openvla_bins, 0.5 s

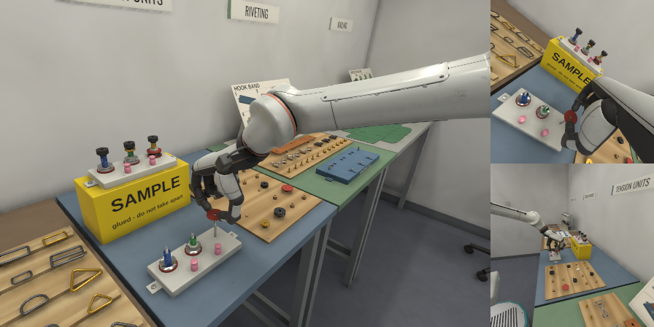R -69 117 621, -5 90 43, -74 -32 59, 16, tips 24 40 155, 25 90 157, 9 64 89, -14 60 80, -31 60 73. Camera 441, 5 -91 -42

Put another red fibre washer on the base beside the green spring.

128 133 130 119 126 131 1 128 128 128 128 128 128 128 128 128 128 128 128 128 128 128
